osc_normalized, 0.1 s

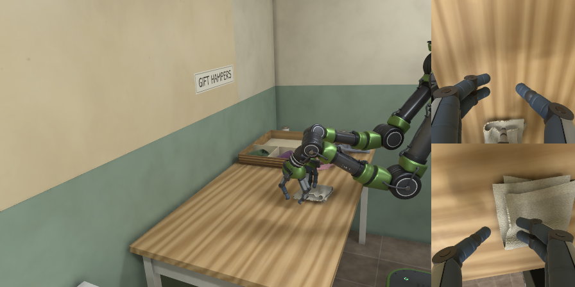R 559 185 848, 0 -4 -100, -9 -99 4, 39, tips 0 -28 145, 12 28 146, -12 28 146. L 571 373 886, 0 0 -100, 99 -16 0, 39, tips 0 28 145, 12 -28 147, -12 -27 146. Base. Camera 225 1556 1500, 47 -83 -29, -88 -47 -8

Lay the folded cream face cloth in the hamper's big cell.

[-0.006, -0.066, 0.017, 0.037, -0.005, 0.000, 0.38, 0.000, -0.016, 0.001, 0.000, 0.009, 0.007, 0.000, 0.009, 0.007, 0.000, 0.000, 0.000, 0.000, 0.000, 0.000, 0.39, 0.000, 0.000, 0.000, 0.000, 0.000, 0.000, 0.000, 0.000, 0.000, 0.000, 0.000, 0.000]
